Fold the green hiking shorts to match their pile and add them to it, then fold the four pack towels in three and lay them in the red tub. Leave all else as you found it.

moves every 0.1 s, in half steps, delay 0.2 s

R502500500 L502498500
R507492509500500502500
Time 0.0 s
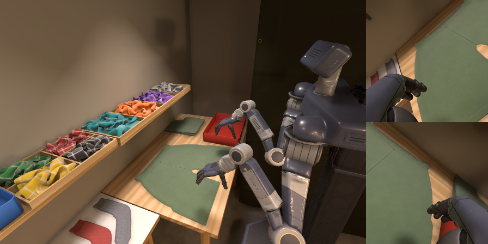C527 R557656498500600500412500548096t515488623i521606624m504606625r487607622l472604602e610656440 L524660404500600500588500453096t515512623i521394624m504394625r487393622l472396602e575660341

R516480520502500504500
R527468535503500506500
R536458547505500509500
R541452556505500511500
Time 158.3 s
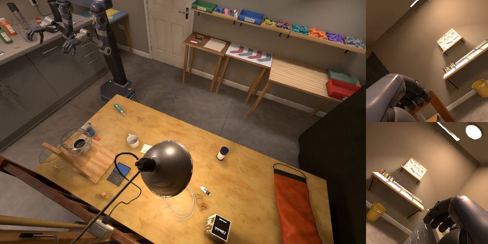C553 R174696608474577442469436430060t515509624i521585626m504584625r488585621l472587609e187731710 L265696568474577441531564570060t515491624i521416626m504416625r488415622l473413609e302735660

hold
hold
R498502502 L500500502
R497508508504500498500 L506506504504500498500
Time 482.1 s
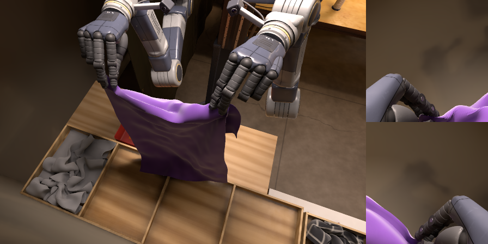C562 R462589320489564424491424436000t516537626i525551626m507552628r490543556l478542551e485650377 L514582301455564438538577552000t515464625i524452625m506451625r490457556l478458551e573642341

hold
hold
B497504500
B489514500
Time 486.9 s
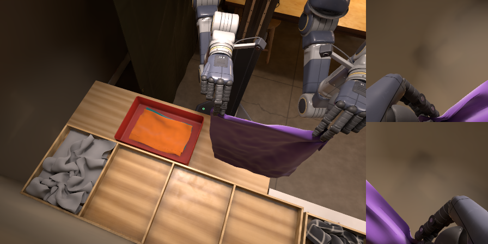C562 R521630323489576436487435425000t516537626i525550626m507552628r490543556l478542551e525681399 L578622302462574445542567561000t515465625i524452625m506451625r490457556l478458551e618676359

R485548465504500499500 L485548465505498497500
R483544469504502499500 L484542469505498497500
R485534477504502501500 L487534478
R490522484502502500500 L490522486502500498500
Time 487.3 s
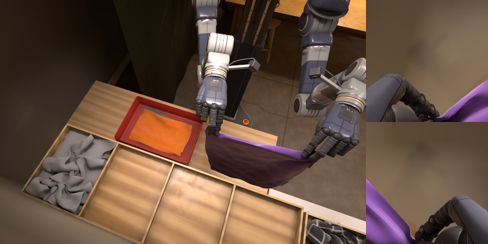C562 R518641315489579440486439422000t516537626i525550626m507552628r490543556l478542551e523685402 L575634294465578448544563564000t515465625i524452625m506451625r490457556l478458551e617681362

R495510495502500500500 L497510495
L500500500
hold
hold
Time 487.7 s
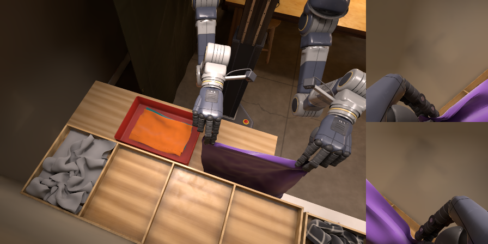C562 R517645312489580441486440421000t516537626i525550626m507552628r490543556l478542551e523686403 L574637291465579449544562565000t515465625i524452625m506451625r490457556l478458551e616683363

hold
hold
hold
hold
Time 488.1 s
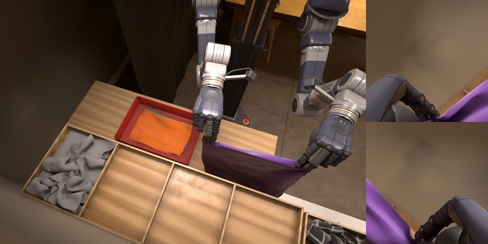C562 R517645312489580441486440421000t516537626i525550626m507552628r490543556l478542551e523686403 L574637291465579449544562565000t515465625i524452625m506451625r490457556l478458551e616683363

hold
hold
hold
L499498504
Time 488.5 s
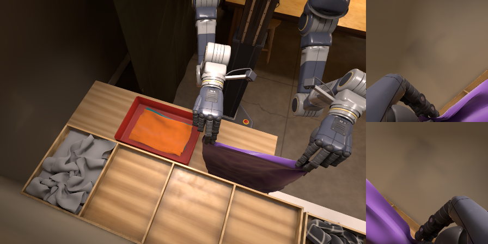C562 R517645312489580441486440421000t516537626i525550626m507552628r490543556l478542551e523686403 L574637291465579449544562565000t515465625i524452625m506451625r490457556l478458551e616683363

hold
hold
hold
hold
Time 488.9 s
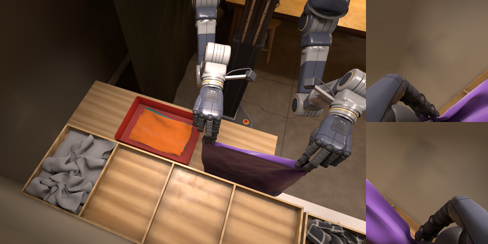C562 R517645312489580441486440421000t516537626i525550626m507552628r490543556l478542551e523686403 L574637291465579449544562565000t515465625i524452625m506451625r490457556l478458551e616683363

hold
hold
hold
hold
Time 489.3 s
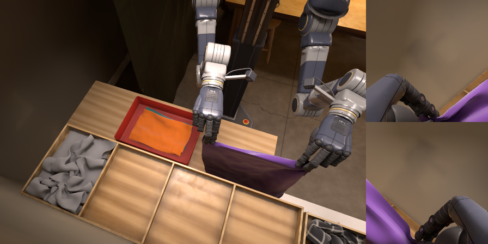C562 R517645312489580441486440421000t516537626i525550626m507552628r490543556l478542551e523686403 L574637291465579449544562565000t515465625i524452625m506451625r490457556l478458551e616683363

hold
hold
hold
hold
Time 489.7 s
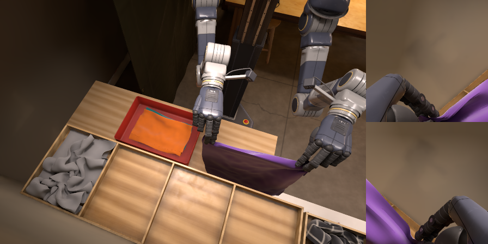C562 R517645312489580441486440421000t516537626i525550626m507552628r490543556l478542551e523686403 L574637291465579449544562565000t515465625i524452625m506451625r490457556l478458551e616683363

hold
hold
hold
hold
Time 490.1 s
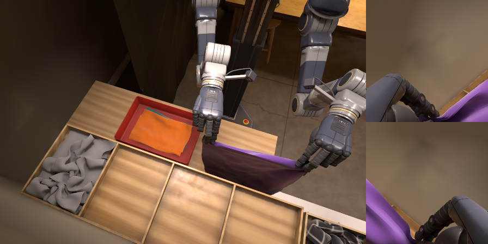C562 R517645312489580441486440421000t516537626i525550626m507552628r490543556l478542551e523686403 L574637291465579449544562565000t515465625i524452625m506451625r490457556l478458551e616683363

hold
hold
hold
hold
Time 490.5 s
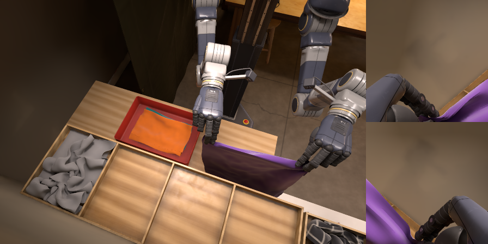C562 R517645312489580441486440421000t516537626i525550626m507552628r490543556l478542551e523686403 L574637291465579449544562565000t515465625i524452625m506451625r490457556l478458551e616683363

hold
hold
hold
hold
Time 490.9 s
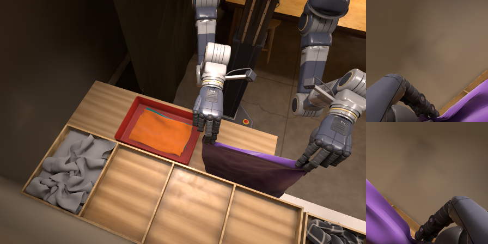C562 R517645312489580441486440421000t516537626i525550626m507552628r490543556l478542551e523686403 L574637291465579449544562565000t515465625i524452625m506451625r490457556l478458551e616683363

hold
hold
hold
hold
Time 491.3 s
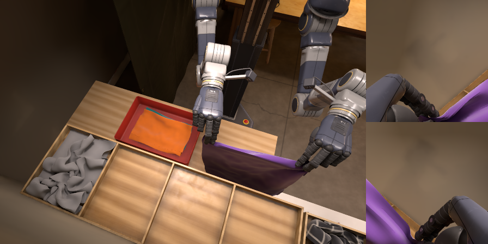C562 R517645312489580441486440421000t516537626i525550626m507552628r490543556l478542551e523686403 L574637291465579449544562565000t515465625i524452625m506451625r490457556l478458551e616683363

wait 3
Le480500501
Le465500503
R498504500 L498498502
R496516497 L496498497500500498500e486494498
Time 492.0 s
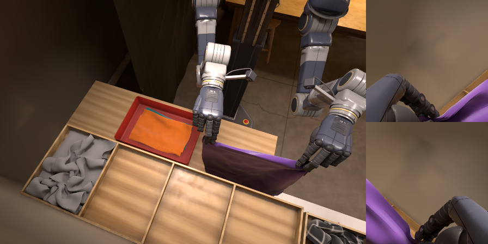C562 R517645312489580441486440421000t516537626i525550626m507552628r490543556l478542551e523686403 L574637291465579449544562565000t515465625i524452625m506451625r490457556l478458551e613683364

R497530493502500500500 L495502493503498496500
R498540490502500498500 L493512491505498495500
R498550488502500498500 L493522491507500495500
R498556490504500499500 L491528493507500495500
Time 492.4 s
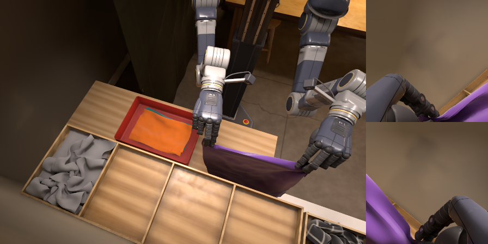C562 R517649311489581442486441421000t516537626i525550626m507552628r490543556l478542551e523689405 L573638290467580450545560566000t515465625i524452625m506451625r490457556l478458551e611682363

R497558491 L491530495507500495500
R497560495504500501500 L492532497507500495500
R498560498506500501500 L494538499507500495500
R500560498504502499500 L498548500505502495500
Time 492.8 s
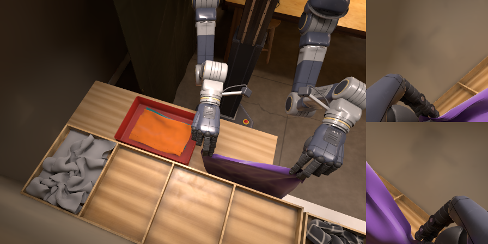C562 R516662308490582444486443419000t516537626i525550626m507552628r490543556l478542551e522694411 L571645288470584455547554570000t515464625i524452625m506451625r490457556l478458551e610683364

R500560500504502499500 L500556500505502497500
R499560504504500499500 L502558502505500497500
R502556512506498499500 L504556513505502495500
R506552527506500499500 L508550526505502495500
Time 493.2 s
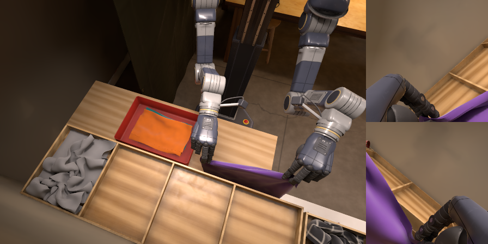C562 R517676307490584447485446417000t516537626i525550626m507552628r490543556l478542551e522698416 L571657287472587459549550572000t515464625i524452625m506451625r490457556l478458551e611689369

R512544538504500499500 L513544536507502497500
R515542545506500499500 L516540543507502495500
R515538547506500501500 L517536547507502495500
R515534547506498501500 L517532549507502495500
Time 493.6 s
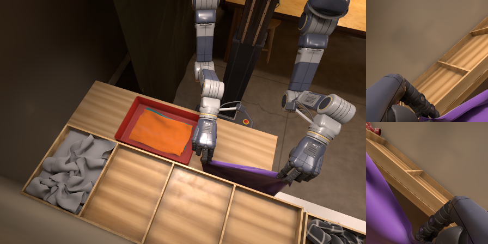C562 R519688313492587451485450415000t516537626i525550626m507552628r490543556l478542551e522703425 L573668293474589464552545573000t515465625i524452625m506451625r490457556l478458551e613695377

R517534547508498499500 L517532549507502493500
R517534549509500497500 L517532549507502493500
R515534549509500497500 L517534547509502493500
R515536547510498500500t506549471 L517536547509502493500
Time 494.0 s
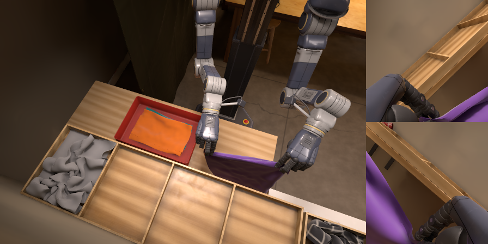C562 R523696323492589455485455412000t516537626i525550626m507552628r490543556l478542551e523707435 L577676303478592468555539574000t515465625i524452625m506451625r490457556l478458551e615701384

R515538545512498500500 L517536547507502495500
R515540545512500498500 L517536545507502495500
R515540545510500498500 L517538545509502493500
R515540545510498500500 L515538545509502493500
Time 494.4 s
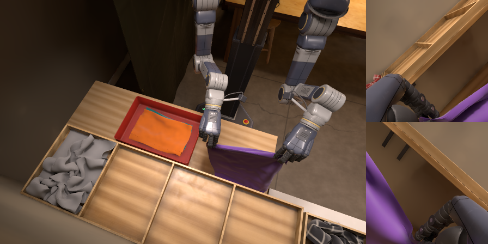C562 R526704334494592462485462409000t516537626i525550626m507552628r490543556l478542551e522709443 L580685314481595474557532575000t515465625i524452625m506452624r490457556l478458551e617705393

R515538545510498500500 L515538545507502493500
R514540543510498498500 L516540543507502493500
R514542543512500498500 L516540543507502495500
R514542543512500500500 L516540543507502495500
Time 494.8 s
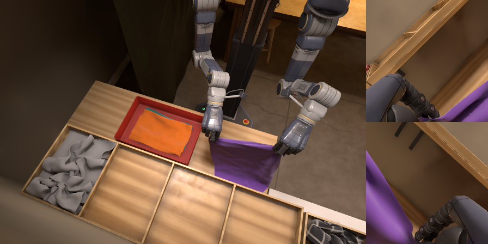C562 R530713343495595469486469406000t516537626i525550626m507552628r490543556l478542551e521711452 L584694323485597480559525576000t515465625i524452625m506452624r490457556l478458551e618709403

R514542541510498500500 L516540541507502493500
R514542541510498498500 L516542541507502493500
R514544541512500498500 L517548545507502493500
R514546541512498500500 L523556550509502493500
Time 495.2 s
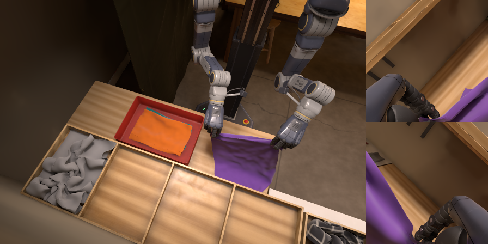C562 R533723353496597477486477404000t515537626i525550626m507552628r490543556l478542551e520711460 L587704333489598485562519577000t515465625i524452625m506452624r490457556l478458551e619711415

R512546538512498500500 L526562555507502493500
R513548536512498498500 L526566555507502495500
R513550536512500498500 L526568555507502495500
R513548534512500498500 L524568554507502493500
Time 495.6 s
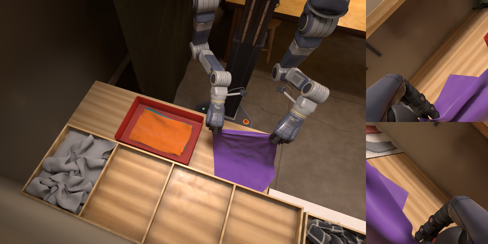C562 R536733361498599486487486402000t515537626i525550626m507552627r490543556l478542551e518711466 L592717344493599491563511577000t515465625i524452625m506452624r490457556l478458551e619710433

R511548534510498500500 L522570554507502493500
R511550536510498500500 L522570554507502493500
R513548536512498498500 L523568558507502493500
R512546538512498498500 L523566560507502493500
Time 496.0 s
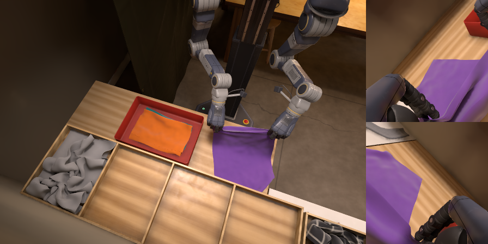C562 R539744369499600495488495401000t515537626i525550626m507552627r490543556l478542551e517710471 L597733356497600497565504576000t515465625i524452625m506452624r490457556l478458551e618706450

R514542541512500500500 L523564560507502493500
R516540543510500500500 L523562562507502493500
R516536543508498499500 L523558564507502493500
R514532543508498499500 L521554564505502493500
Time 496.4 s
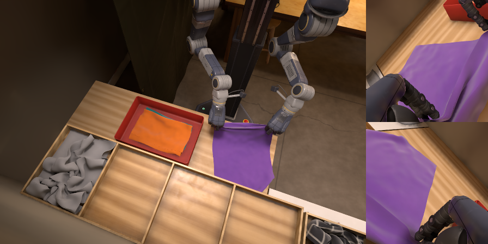C562 R543754378500600504488504401000t515537626i525550626m507552627r490543556l478542551e515709475 L602747369502600502566497575000t516465625i524452625m506452624r490457556l478458551e618699464

R512524538506500499500 L519548558505502495500
R510518530504500501500 L516540551505502495500
R505512519504500501500 L511528536
L506512515
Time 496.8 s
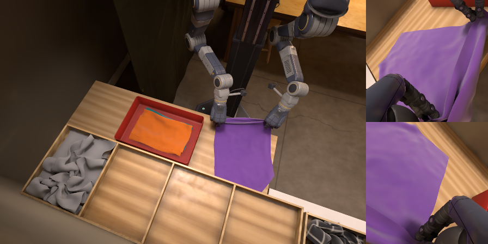C562 R546761387501600509489509401000t515537626i525550626m507552627r490543556l478542551e514708479 L606759383506600507567491574000t516465625i524452625m506452624r490457556l478458551e618692473

hold
hold
hold
hold
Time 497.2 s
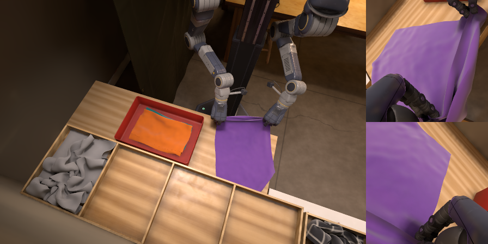C562 R547762389501599511489511401000t515537626i525550626m507552627r490543556l478542551e513708480 L607761386507600507567490574000t516465625i524452625m506452624r490457556l478458551e618690474

hold
hold
hold
hold
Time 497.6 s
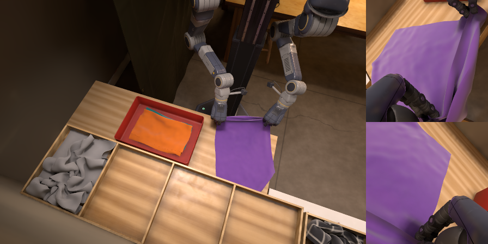C562 R547762389501599511489511401000t515537626i525550626m507552627r490543556l478542551e513708480 L607761386507600507567490574000t516465625i524452625m506452624r490457556l478458551e618690474

hold
hold
hold
hold
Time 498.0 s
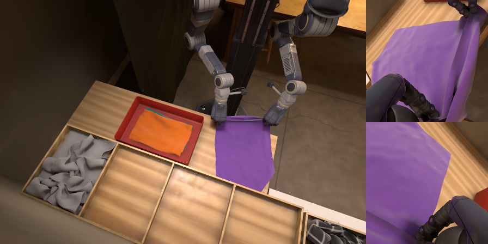C562 R547762389501599511489511401000t515537626i525550626m507552627r490543556l478542551e513708480 L607761386507600507567490574000t516465625i524452625m506452624r490457556l478458551e618690474

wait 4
R495488491498500502500 L496488485498500500500
R490476484494500501500 L491476468498498502500
R486464476492500501500 L486462457495498503500
R483454469491502503500 L483452451493498505500
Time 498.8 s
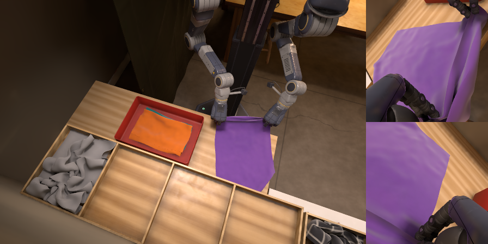C562 R546760387501600509489509401000t515537626i525550626m507552627r490543556l478542551e514708480 L606759383506600506566491574000t516465625i524452625m506452624r490457556l478458551e618692472

R481446465490502502500 L482446445493498505500
R481444463490502500500 L481442442493496507500
R482444461490502502500 L479440440493496507500
R482446461488500502500 L479442440493498507500
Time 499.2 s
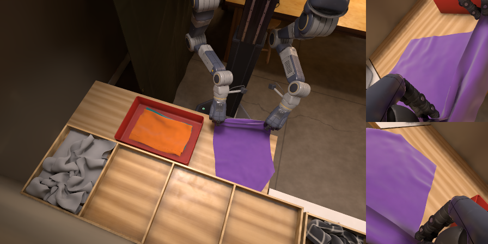C562 R542749380500600502488502401000t515537626i525550626m507552627r490543556l478542551e515709477 L602747371502600501565498576000t515465625i524452625m506452624r490457556l478458551e618698465

R482446459488500502500 L479442440491498507500
R482446459490500502500 L479442440491498507500
R482446461490500502500 L479444440491498507500
R484448461490500500500 L481444440491498507500
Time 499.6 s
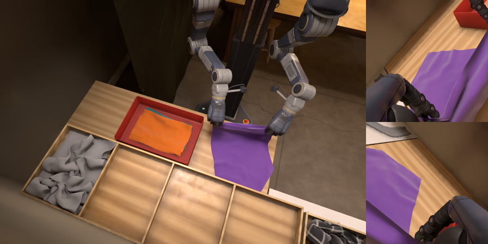C562 R538737370498600493487493401000t515537626i525550626m507552628r490543556l478542551e517710470 L597735358497600495563506577000t516464625i524452625m506452624r490457556l478458551e619705452

R484448459488502500500 L481446440491498507500
R482448459488502502500 L481446442491498509500
R484448459490500502500 L481446442491498509500
R486448459490500502500 L481446440491498507500
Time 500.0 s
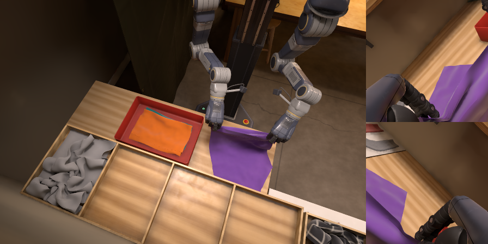C562 R534725360498599485487485402000t515537626i525550626m507552628r490543556l478542551e519711462 L592723344491599489562514577000t516464625i524451625m506452624r490457556l478458551e619710436

R484450461490500502500 L483446441491500507500
R484450461490500500500 L483444443491500507500
R484448459488502500500 L483446451491498507500
R482448459488502502500e513494455 L484448457489498506500
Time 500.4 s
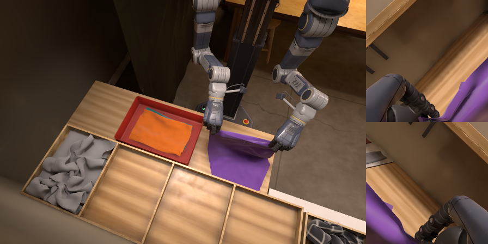C562 R531714350497597478487477403000t515537626i525550626m507552628r490543556l478542551e521711452 L588711330486597482560522577000t516464625i524451625m506452624r490457556l478458551e619711419

R482448461490500502500 L484448461489498506500
R485448463490500502500 L484446461491496507500
R483448463488502502500 L484446461491498509500
R482446461488502502500 L486448461489498508500
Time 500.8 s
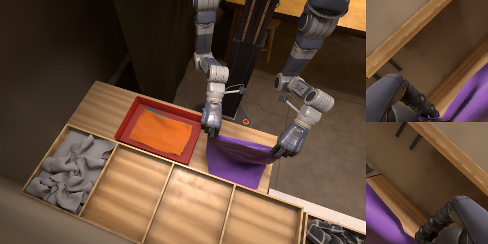C562 R527703340495595470487469406000t515537626i525550626m507552628r490543556l478542551e523709442 L584699320482595475557531576000t516464625i524451625m506452624r490457556l478458551e618709407

R482446461490502502500 L486448461489498506500
R483448463490502502500 L484446461489498506500
R483448463488502500500 L484448461491496507500
R483446463488502500500 L483448463491496507500
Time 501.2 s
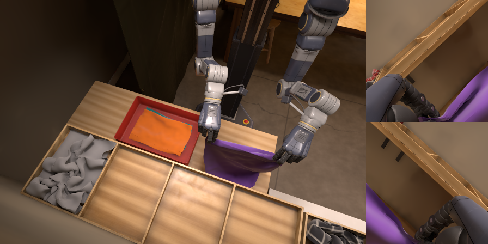C562 R523691331493592462486462409000t515537626i525550626m507552628r490543556l478542551e524706432 L580688310477592468554540574000t515464625i524451625m506452624r490457556l478458551e617706396

R483446463490502502500 L483446463489498506500
R483448463490500502500 L485448463489498506500
R483450463490500502500 L487450466491498507500
R487454468490502502500 L487454468491498507500
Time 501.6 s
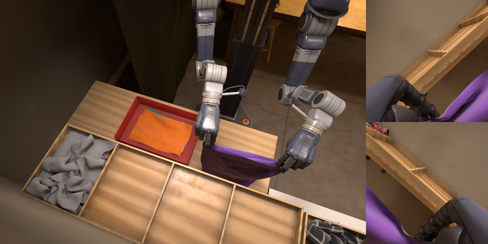C562 R520679321492589455485454412000t515537626i525550626m507552628r490543556l478542551e524701422 L577676300473588461551547572000t515464625i524451625m506452624r490457556l478458551e615702387

R490464476492502501500 L490462474493498505500
R492474485494500501500 L493472483493498503500
R495484493 L495484493
R498494502498500500500
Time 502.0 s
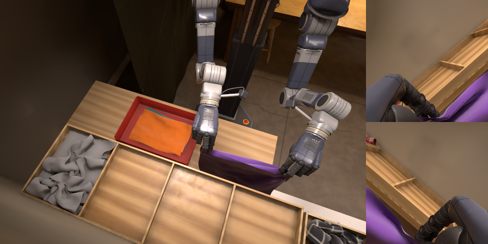C562 R517671315491586450485449415000t515537626i525550626m507552628r490543556l478542551e523697416 L574668294470585456548553570000t515464625i524451625m506452624r490457556l478458551e614698380

hold
hold
hold
hold
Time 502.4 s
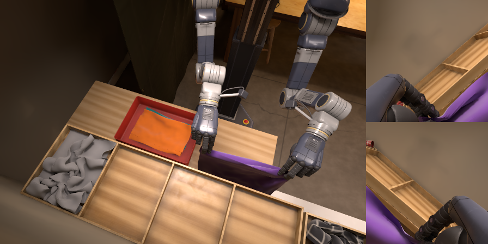C562 R517671315491586450485449415000t515537626i525550626m507552628r490543556l478542551e523697415 L574667293470585456548553570000t515465625i524451625m506452624r490457556l478458551e613698380

hold
hold
hold
hold
